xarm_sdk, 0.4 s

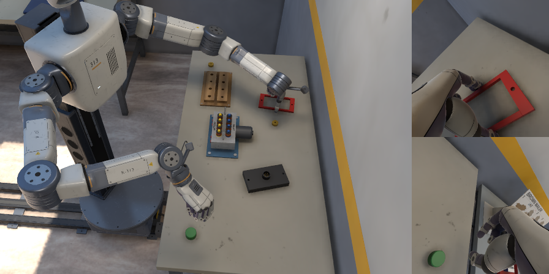R 627 -273 151, 1 -26 -97, 100 3 0, 15, tips 15 26 124, 15 68 126, 7 44 74, -10 40 66, -22 39 60. L 650 428 14, -1 1 -100, 26 -97 -1, 85, tips 15 2 125, 23 -97 127, 6 -99 125, -10 -41 66, -21 -39 59. Base. Camera 876 -721 1144, -28 57 -77, 89 45 0
right.set_servo_cartesian([627.4, -273.4, 151.2, 179.8, 15.0, 91.7])
right.set_gripper_position(129)
right.move_thumb(14.9, 26.3, 124.0)
right.move_index(15.4, 68.1, 125.5)
right.move_middle(6.6, 43.7, 73.7)
right.move_ring(-10.1, 40.3, 65.8)
right.move_little(-21.6, 38.9, 59.7)
left.set_servo_cartesian([650.4, 428.0, 14.0, -179.5, 0.4, 14.8])
left.set_gripper_position(755)
left.move_thumb(15.3, 2.4, 124.6)
left.move_index(23.1, -96.6, 127.0)
left.move_middle(6.2, -99.0, 125.3)
left.move_ring(-9.9, -40.5, 65.9)
left.move_little(-21.4, -38.9, 59.3)
base.move(0.0, 0.0, 0.0)

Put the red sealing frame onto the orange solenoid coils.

right.set_servo_cartesian([627.6, -273.2, 151.1, 179.8, 15.0, 91.7])
right.set_gripper_position(125)
right.move_thumb(15.1, 27.1, 124.0)
right.move_index(15.3, 67.4, 125.5)
right.move_middle(6.6, 43.9, 73.7)
right.move_ring(-10.2, 40.5, 65.7)
right.move_little(-21.4, 39.2, 60.0)
left.set_servo_cartesian([650.8, 428.0, 13.0, -179.7, 0.4, 14.8])
left.set_gripper_position(760)
left.move_thumb(15.3, 4.1, 124.6)
left.move_index(24.1, -103.6, 125.0)
left.move_middle(6.2, -91.5, 125.0)
left.move_ring(-10.0, -40.6, 65.7)
left.move_little(-21.1, -38.9, 59.3)
base.move(0.0, -0.1, 0.0)
